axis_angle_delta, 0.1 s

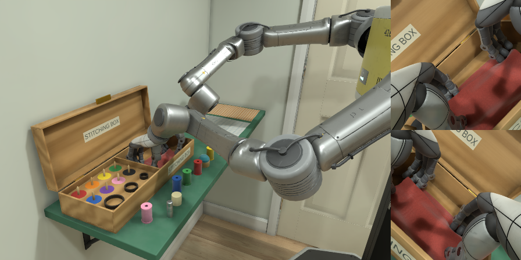R 719 -21 24, 5 0 -100, 100 -8 5, 31, tips 15 27 134, 24 74 135, 7 74 135, -11 75 132. L 762 112 23, 3 -1 -100, -89 45 -3, 29, tips 15 -30 134, 24 -77 135, 6 -73 135, -11 -72 131. Base. Camera 490 875 498, 14 -91 -39, -99 -17 3

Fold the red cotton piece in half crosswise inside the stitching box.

right position: 0.0 0.0 -0.2; rotation: -0.01 -1.00 0.00 0.6; gripper: 2.6; thumb: 0.0 0.4 0.0; index: 0.0 -0.1 0.0; middle: 0.0 -0.1 0.0; ring: 0.0 -0.5 0.0
left position: -0.2 0.2 -0.3; rotation: -0.73 -0.68 0.00 1.0; gripper: 2.5; thumb: 0.0 -0.2 -0.1; index: 0.0 0.2 0.0; middle: 0.0 0.0 0.0; ring: 0.0 0.1 0.0
base: 0.0 0.0 0.0
